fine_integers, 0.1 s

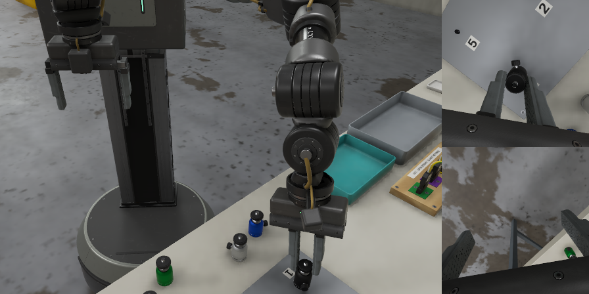R 457 12 218, 0 0 -100, 0 100 0, 110. L 718 375 56, 26 4 -97, -43 -89 -15, 24. Camera 1117 201 576, -81 6 -58, 6 100 2
45683,1231,21816,-9,-31416,18,11000,71805,37524,5647,-29411,7006,-3691,2416

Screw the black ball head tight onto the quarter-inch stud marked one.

45693,1169,21797,-5,-31415,7,11000,71850,37381,5617,-26332,13661,-3142,1603
